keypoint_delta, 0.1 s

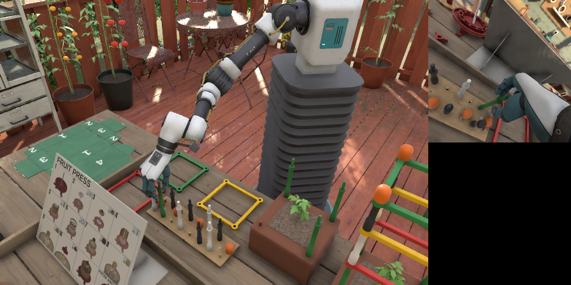R -174 735 732, 0 100 -1, -64 0 -77, 27, tips 15 26 125, 23 68 126, 6 68 126, -10 41 66, -21 39 59. Base. Camera 869, 0 59 81, 100 0 0

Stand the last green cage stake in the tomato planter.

R500500500498500497504500504t500503500i500497500m500497500r500500500l500500500 B500500500
